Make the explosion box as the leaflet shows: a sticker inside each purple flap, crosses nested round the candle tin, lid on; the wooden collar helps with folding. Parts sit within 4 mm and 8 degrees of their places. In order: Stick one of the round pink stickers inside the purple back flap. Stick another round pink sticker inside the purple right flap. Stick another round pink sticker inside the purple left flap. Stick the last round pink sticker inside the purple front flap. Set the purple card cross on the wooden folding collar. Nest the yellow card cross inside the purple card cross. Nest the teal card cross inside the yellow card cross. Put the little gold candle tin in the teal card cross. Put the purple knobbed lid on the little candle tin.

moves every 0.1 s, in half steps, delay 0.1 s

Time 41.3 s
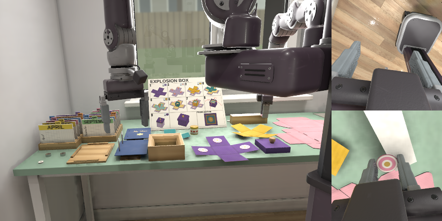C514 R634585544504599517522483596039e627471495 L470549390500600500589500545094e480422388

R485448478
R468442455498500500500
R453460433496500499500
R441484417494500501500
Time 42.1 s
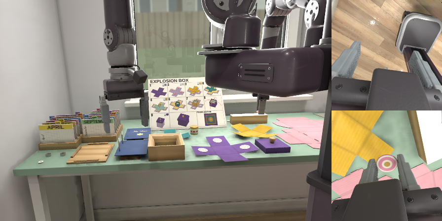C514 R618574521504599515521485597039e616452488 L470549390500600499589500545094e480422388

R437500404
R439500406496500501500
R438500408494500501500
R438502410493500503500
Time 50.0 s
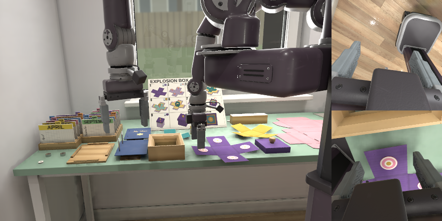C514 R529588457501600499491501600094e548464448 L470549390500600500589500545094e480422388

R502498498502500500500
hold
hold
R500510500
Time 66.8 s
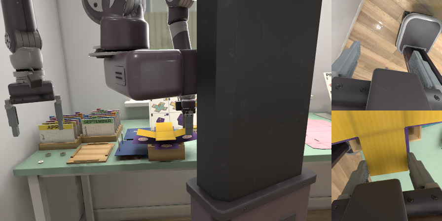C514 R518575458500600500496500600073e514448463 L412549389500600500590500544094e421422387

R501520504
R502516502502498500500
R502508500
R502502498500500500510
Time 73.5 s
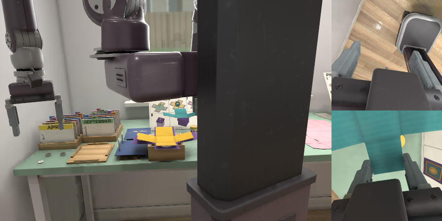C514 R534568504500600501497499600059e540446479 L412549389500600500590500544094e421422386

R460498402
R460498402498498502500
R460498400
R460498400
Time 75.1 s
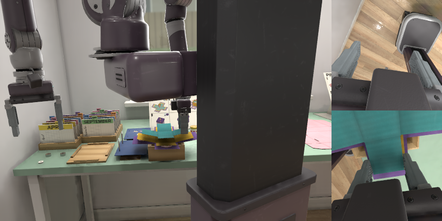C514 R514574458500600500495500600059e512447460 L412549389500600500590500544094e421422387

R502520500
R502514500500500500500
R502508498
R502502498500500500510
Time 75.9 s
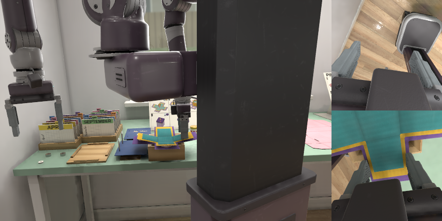C514 R514579458500600500495500600068e511452461 L412549389500600500590500544094e421422387

R502488500
R502478498
R502484498
hold
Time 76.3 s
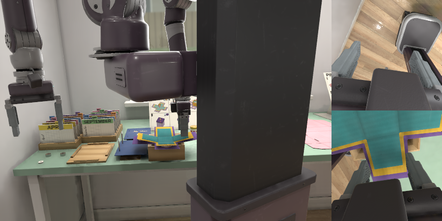C514 R514576458500600500495500600068e512449460 L412549389500600500590500544094e421422387

hold
R503482504500500500490
R508470515
R519478545
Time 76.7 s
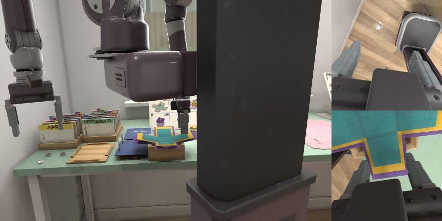C514 R514573459500600500495500600068e512447460 L412549389500600500590500544094e421422387

R529494576
R534500595
R536500601
R534500601
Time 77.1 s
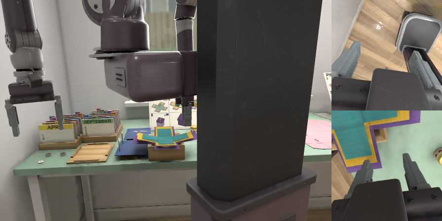C514 R520571477500600500495500600058e523445469 L412549389500600500590500544094e421422387

R536500601
R537498604
R538502602
R533516593
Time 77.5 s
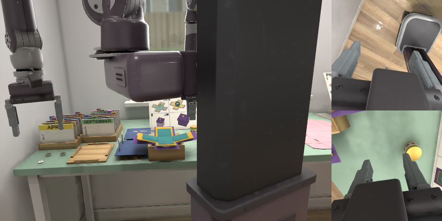C514 R528572499500600499495501600058e534447478 L412549389500600500590500544094e421422386

R526532578
R517540544
R506540513
R502524502
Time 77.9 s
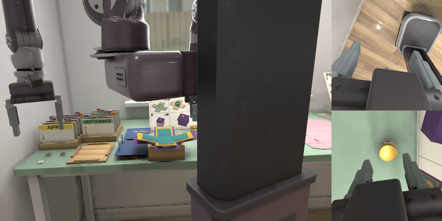C514 R533579513500600499495501600058e540457484 L412549390500600500590500544094e421422386

hold
hold
hold
hold
hold
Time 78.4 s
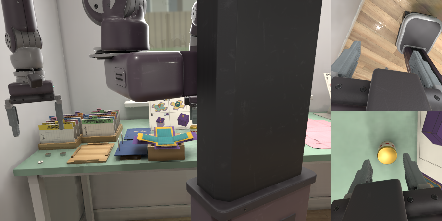C514 R532581513500600500495500600058e539460485 L412549389500600500590500544094e421422386

R502510498
R502522498
R502526500
R502526502
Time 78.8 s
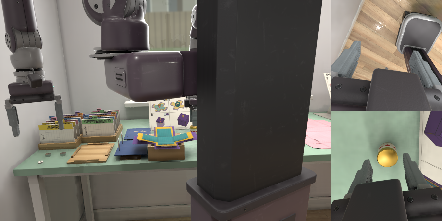C514 R533584513501600500495500600058e539463485 L412549389500600500590500544094e421422386

R502524500
R500520498
R500510498
hold
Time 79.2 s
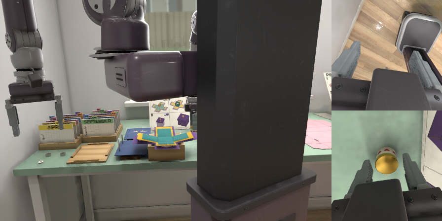C514 R533589513501600500495500600058e539468486 L412549389500600500590500544094e421422386

R502498498
R502498498500500500476
hold
hold
hold
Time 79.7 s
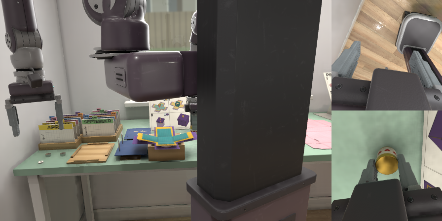C514 R533590513501600500495500600040e539468486 L412549389500600500590500544094e421422386

R500496498
R500480498
R500460498500500502490
R499436494
R492416485500500500500
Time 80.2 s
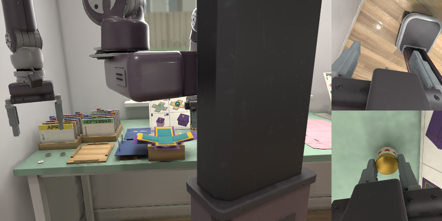C514 R532585513500600500495500600040e539464486 L412549389500600500590500544094e421422386

R478414465
R467424443
R455448426
R446472415
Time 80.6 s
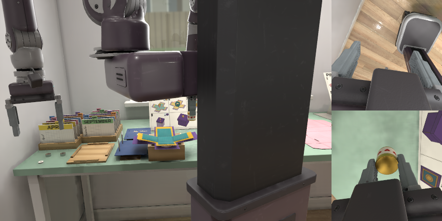C514 R528568506500600501495499600040e536446479 L412549389500600499590500544094e421422386

R445488412
R445498410
R443500408
R443498408
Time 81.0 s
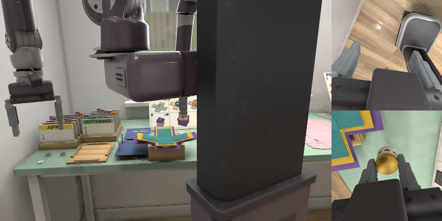C514 R515564487500600501495499600040e525440470 L412549389500600499590500544094e421422387

R443500408
R445500410
R450508415
R455516426
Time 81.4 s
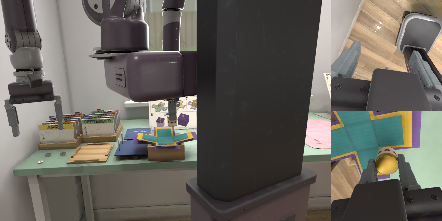C514 R502564468500600501495499600040e512439457 L412549389500600500590500544094e421422387

R474528454
R490534483
R501522496
hold
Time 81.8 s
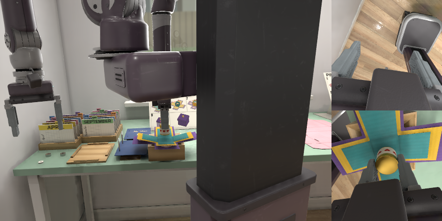C514 R496570457500600500495500600040e504444451 L412549389500600500590500544094e421422387

hold
hold
hold
hold
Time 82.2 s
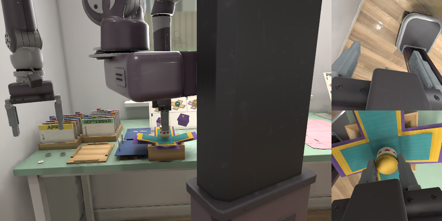C514 R496571457500600500495500600040e504445451 L412549389500600500590500544094e421422387

R502510500
R502522500
R502526500
R502526498
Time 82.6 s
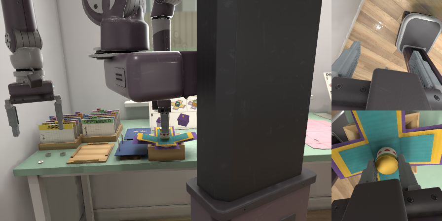C514 R496574457500600500495500600040e503447452 L412549389500600500590500544094e421422387

R504524499
R504526499
R502528498
R502530500
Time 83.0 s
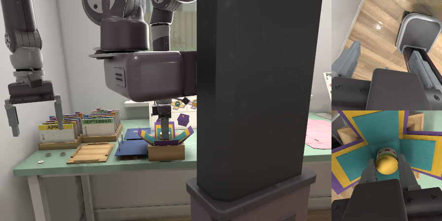C514 R496579457500600500495500600040e502453453 L412549389500600500590500544094e421422387

R502530500
R502528500
R504526499
R502520498
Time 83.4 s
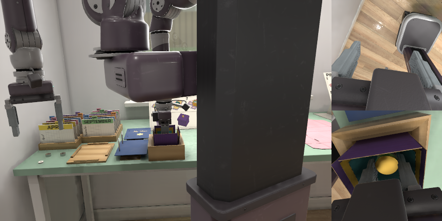C514 R496585458500600500495500600040e501459454 L412549389500600500590500544094e421422387

R502514498
R502512498
hold
R502504498
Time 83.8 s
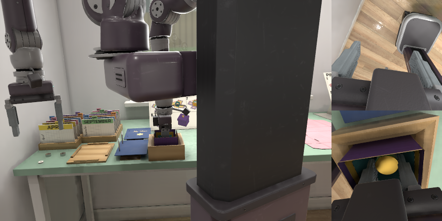C514 R496589457500600500495500600040e500462454 L412549389500600500590500544094e421422387

hold
hold
R502502498
R502500500500500500510
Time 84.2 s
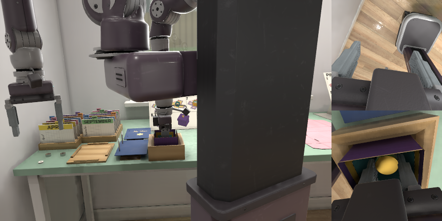C514 R496589457500600500495500600040e500462454 L412549389500600500590500544094e421422387

R502500500500500500507
hold
hold
R502494498
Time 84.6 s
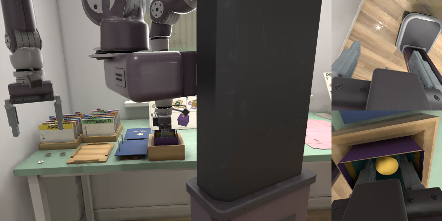C514 R496589458500600500495500600047e500463454 L412549389500600500590500544094e421422387

R502480498
R502462498
R502440498
R502426498e522432485
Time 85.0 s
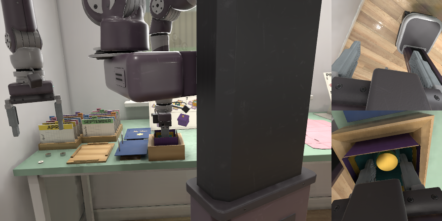C514 R496585457500600500495500600047e501458453 L412549389500600500590500544094e421422387

R502436500e524442483
R502454500e520460486
R502476500e511480493
R502492500e502494498
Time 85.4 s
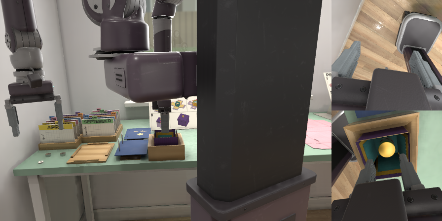C514 R496572457500600500495500600047e505446450 L412549389500600500590500544094e421422387

Re500500498
hold
hold
R514492502500500500503
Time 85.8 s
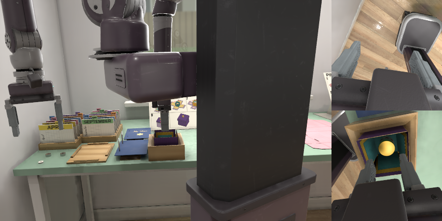C514 R496571457500600500495500600047e506445450 L412549389500600500590500544094e421422387

R532486504
R558490507
R583496513e540492535
R597498514e551496545
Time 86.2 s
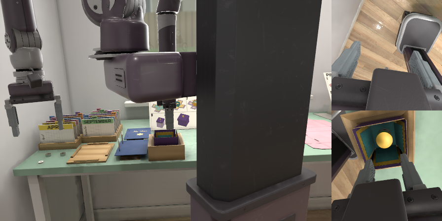C514 R503569458500600500495500600050e510443452 L412549389500600500590500544094e421422387

R601498515
R603500515
R603500515
R603498515500502498500
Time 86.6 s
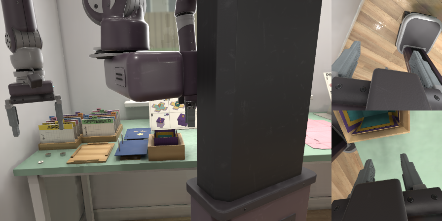C514 R524569462500600500495500600050e524442463 L412549389500600500590500544094e421422387

R603498515
R603500513
R603500513502500498500
R604500507
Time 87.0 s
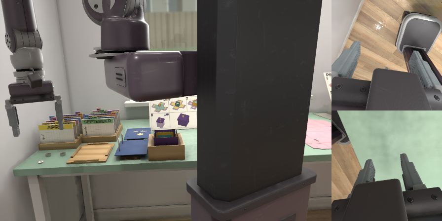C514 R547569466499600499496501600050e546442472 L412549389500600500590500544094e421422387

R604500503
R605498499500502498500
R603498495
R602500489
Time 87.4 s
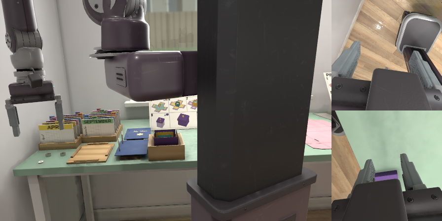C514 R570569467499600500496500600050e572442472 L412549389500600500590500544094e421422387

R603500485
R603500483
R599504482
R583524482
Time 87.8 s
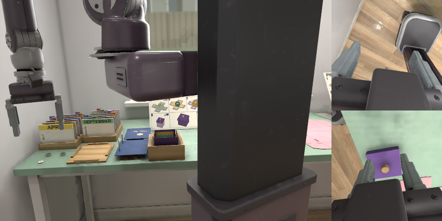C514 R593569464499600500496500600050e594442464 L412549389500600500590500544094e421422387

R564542488
R535546494
R512540500
R502522500
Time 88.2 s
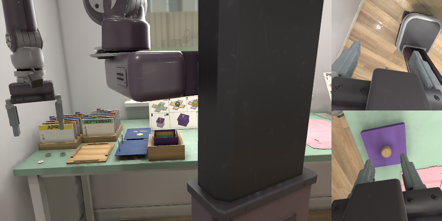C514 R607577461499600500496500600050e606450460 L412548389500600500590500544094e421422387

R498506500
hold
hold
hold
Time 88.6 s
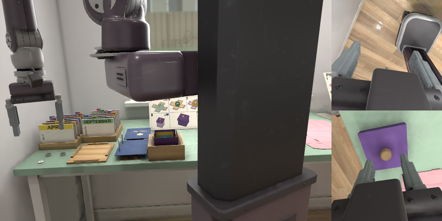C514 R607580461500600500497500600050e606453461 L412549389500600500590500544094e421422387

hold
hold
R498498498
hold
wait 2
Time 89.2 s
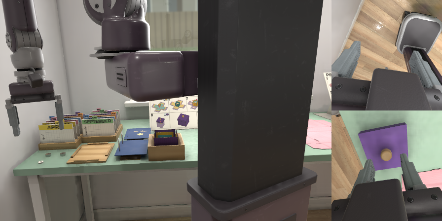C514 R607580461500600500496500600050e606453461 L412548389500600500590500544094e421422387

R500512500
R498526498
R499530496
R500530498
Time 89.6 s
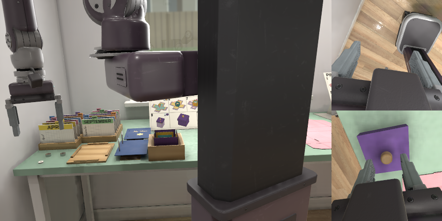C514 R607584460500600500496500600050e607458461 L412548389500600500590500544094e421422387

R498528498
R498522500
R500512500
hold
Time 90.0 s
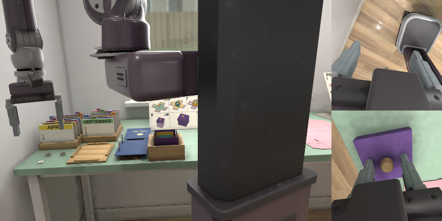C514 R606589460500600500496500600050e607462462 L412548389500600500590500544094e421422387

hold
R500498498500500500464
hold
hold
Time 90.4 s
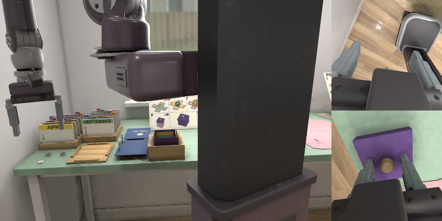C514 R607590460500600500496500600036e607463462 L412548389500600500590500544094e421422387

hold
R500496500
R500480500
R498460500
